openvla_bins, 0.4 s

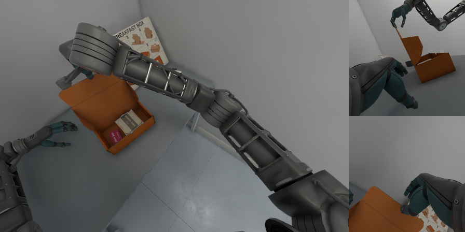R -296 -148 412, -31 22 93, -69 -72 -7, 28, tips 15 25 124, 21 69 125, 4 68 125, -13 68 122. L -495 98 596, 54 14 83, -51 84 19, 79, tips 15 1 125, 21 -93 126, 4 -94 125, -12 -94 122. Base. Camera 1435, 0 -49 -87

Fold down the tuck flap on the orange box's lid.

122 137 163 128 128 128 42 128 130 128 128 126 128 128 124 128 128 124 128 179 94 157 128 128 128 172 128 124 128 128 132 128 128 131 128 128 131 128 128 128 128
